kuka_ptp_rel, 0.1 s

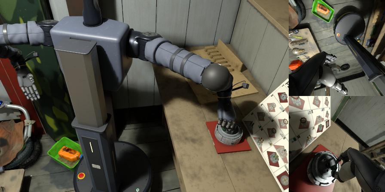R joints 76 128 -117 117 -119 85 -24, 30 -607 882, 0 0 -100, -93 -37 0, 13, tips 15 27 124, 15 66 125, 7 44 67, -10 40 60, -21 39 54. L joints 75 122 -126 118 105 -81 37, 11 376 912, -63 -77 -9, -1 -11 99, 96, tips 15 12 123, 21 -106 124, 4 -106 125, -13 -107 122, -28 -104 102. Torso joints 733. Base. Camera -802 -437 1798, 70 19 -69, 25 -97 -1

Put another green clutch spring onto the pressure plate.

R: PTP_REL {A1 -0.72, A2 0.92, A3 1.96, A4 0.88, A5 0.76, A6 1.00, A7 -0.71}
R: GRIP(13.3)
R: SET_ring({ring_x 0.0, ring_y 0.0, ring_z 1.0})
